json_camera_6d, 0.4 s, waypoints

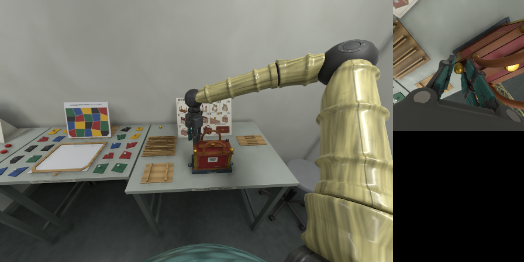R -12 38 735, 0 80 60, 70 43 -57, 24. Base. Camera 648, 0 -80 -59
{"arm": {"position": [-0.012, 0.038, 0.735], "rotation": [0.711, -0.421, 0.564, 0.704, 0.427, -0.568], "gripper": 0.024}, "base": [0.000, 0.000, 0.000]}

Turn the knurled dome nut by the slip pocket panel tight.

{"arm": {"position": [-0.011, 0.039, 0.735], "rotation": [-0.073, -0.596, 0.800, 0.997, -0.045, 0.057], "gripper": 0.024}, "base": [0.000, 0.000, -0.001]}
